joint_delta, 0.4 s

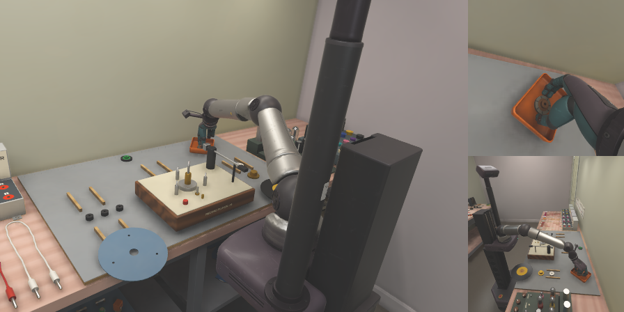R joints 31 72 30 38 132 -40 -150, 784 -282 31, 0 0 -100, 86 -52 0, 45, tips 15 16 124, 24 76 125, 6 77 125, -10 43 56, -22 42 51. Torso joints 671. Base. Camera -334 615 637, 65 -64 -41, -66 -74 11

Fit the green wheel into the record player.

R504476516496504470487502t500500500i500502500m500501500r500499504l500498504 B500500500
